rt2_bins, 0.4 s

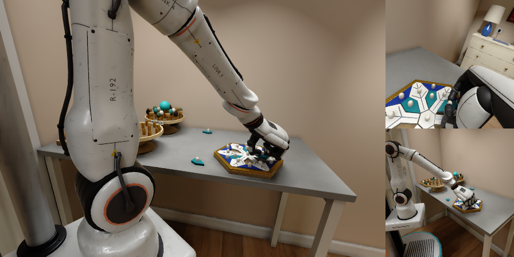R 604 -59 48, 27 21 -94, 70 -71 4, 0, tips 25 50 154, 26 81 157, 9 62 100, -14 58 89, -30 56 81. Base. Camera -46 -300 361, 68 66 -32, 70 -71 3

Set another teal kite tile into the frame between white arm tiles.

0 128 128 125 128 128 128 255 128 128 128 128 128 128 128 128 128 128 128 128 128 128 128 128 128 128
